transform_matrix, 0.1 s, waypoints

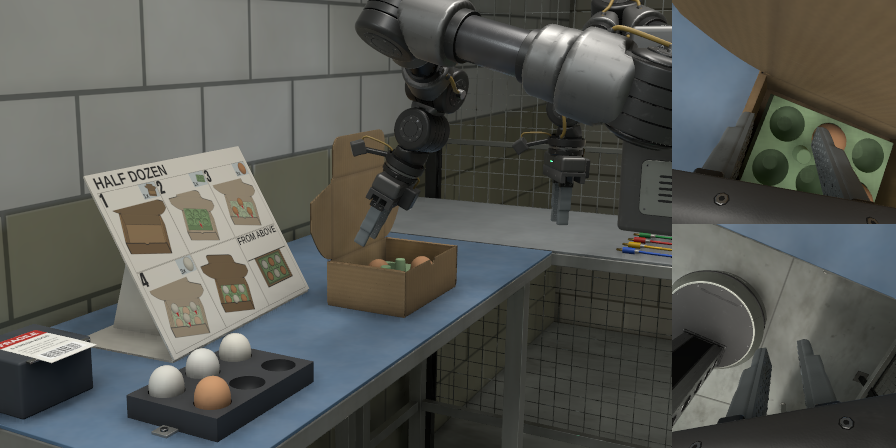R 375 -253 980, 3 2 -100, 63 -78 0, 25. L 597 75 977, 44 12 -89, 26 -97 0, 53. Base. Camera -229 1340 1308, 57 -80 -20, -82 -58 0
right matrix: 0.776 0.631 0.029 0.375 0.630 -0.776 0.019 -0.253 0.034 0.003 -0.999 0.980; gripper: 0.025
left matrix: 0.859 0.261 0.440 0.597 0.234 -0.965 0.115 0.075 0.455 0.004 -0.891 0.977; gripper: 0.053
base: 0.000 0.000 0.000

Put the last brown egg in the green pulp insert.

right matrix: 0.775 0.631 0.032 0.375 0.630 -0.776 0.018 -0.253 0.036 0.006 -0.999 0.981
left matrix: 0.837 0.348 0.423 0.590 0.309 -0.938 0.159 0.111 0.452 -0.003 -0.892 0.976
base: 0.000 0.000 -0.001
